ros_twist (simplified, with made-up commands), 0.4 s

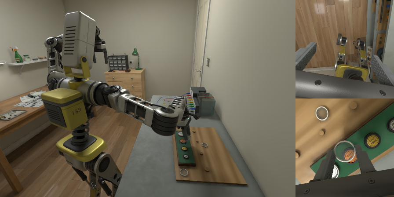R 261 -538 75, 0 -25 -97, -100 5 -1, 42. L 367 166 453, 0 0 -100, 0 -100 0, 110. Base. Camera -421 -664 591, 81 45 -39, 47 -88 -4

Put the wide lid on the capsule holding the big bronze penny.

right_twist: {linear: {x: -0.014, y: 0.020, z: -0.008}, angular: {x: 0.00, y: 0.00, z: 0.00}}
right_gripper: {position: 0.031}
left_twist: {linear: {x: 0.000, y: 0.000, z: 0.000}, angular: {x: 0.00, y: 0.00, z: 0.00}}
left_gripper: {position: 0.110}
cmd_vel: {linear: {x: 0.000, y: 0.000}, angular: {z: 0.000}}
